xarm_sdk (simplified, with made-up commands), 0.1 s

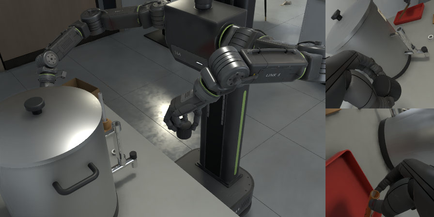R 618 -285 109, 45 -7 -89, 16 99 0, 5, tips 12 27 104, 13 49 105, 6 38 53, -9 36 47, -18 35 43. L 502 351 343, 0 0 -100, -66 75 0, 31, tips 13 -16 104, 20 -60 105, 5 -60 105, -9 -36 47, -18 -35 43. Base. Camera 957 815 875, -52 -62 -59, -74 67 -4
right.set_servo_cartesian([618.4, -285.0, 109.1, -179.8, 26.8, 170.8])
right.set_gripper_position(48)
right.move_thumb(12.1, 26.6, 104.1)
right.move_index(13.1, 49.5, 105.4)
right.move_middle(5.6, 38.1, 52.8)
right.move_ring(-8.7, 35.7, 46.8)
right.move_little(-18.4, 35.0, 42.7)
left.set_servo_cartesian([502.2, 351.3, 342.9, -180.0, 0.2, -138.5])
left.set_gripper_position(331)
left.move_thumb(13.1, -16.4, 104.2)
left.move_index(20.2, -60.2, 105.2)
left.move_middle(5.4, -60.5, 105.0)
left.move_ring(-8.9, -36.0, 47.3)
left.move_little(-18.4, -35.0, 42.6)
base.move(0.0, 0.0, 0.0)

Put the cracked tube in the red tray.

right.set_servo_cartesian([596.5, -281.7, 66.5, -180.1, 17.2, 170.7])
right.set_gripper_position(0)
right.move_thumb(13.7, 40.3, 99.5)
right.move_index(15.2, 36.2, 100.4)
right.move_ring(-8.9, 35.9, 46.6)
right.move_little(-18.0, 35.0, 42.6)
left.set_servo_cartesian([502.7, 351.2, 342.6, -180.0, 0.2, -138.5])
left.set_gripper_position(170)
left.move_thumb(14.9, -31.5, 101.1)
left.move_index(18.9, -51.4, 103.2)
left.move_middle(5.4, -54.4, 103.3)
left.move_ring(-9.1, -36.2, 47.2)
left.move_little(-18.1, -35.0, 42.5)
